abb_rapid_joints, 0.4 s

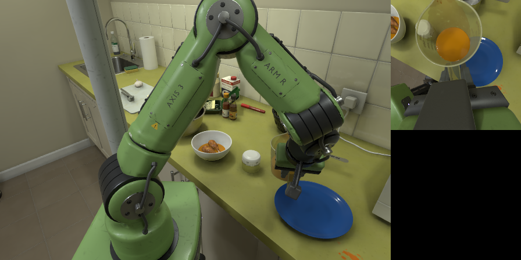R joints -33 33 -42 121 -55 19 -59, 366 179 138, 6 49 -87, 99 -14 -1, 23. Torso joints 289. Camera 196 -312 574, -12 84 -53, 99 10 -6
MoveAbsJ [-32.6,32.6,-41.8,120.8,-55.1,19.2,-59.3], vmax, fine, tool0;
g_MoveTo 23.0;
Set_torso [289.0];

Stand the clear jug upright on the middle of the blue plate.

MoveAbsJ [-24.6,41.3,-40.6,118.1,-55.8,10.0,-55.4], vmax, fine, tool0;
g_MoveTo 0.7;
